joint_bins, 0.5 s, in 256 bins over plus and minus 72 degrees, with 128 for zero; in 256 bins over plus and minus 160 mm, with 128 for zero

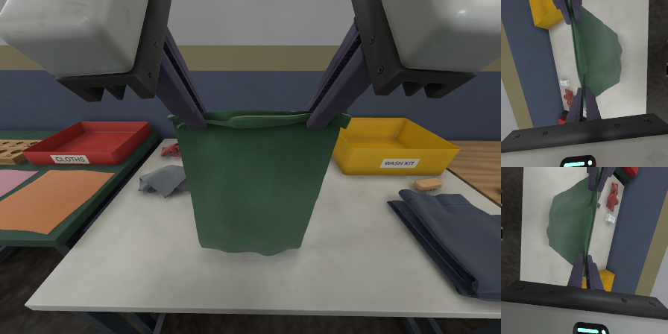R joints 128 33 -72 114 100 -102 -8, 404 -90 360, 60 8 -80, 80 1 60, 8. L joints 135 31 -79 113 102 -97 -6, 403 75 359, 60 -8 -79, -80 -1 -60, 7. Torso joints 284. Base. Head 0 36. Camera 158 0 449, 81 0 -58, 0 -100 0

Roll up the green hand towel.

128 128 128 128 128 128 128 16 128 128 128 128 128 128 128 10 128 128 128 128 128 128
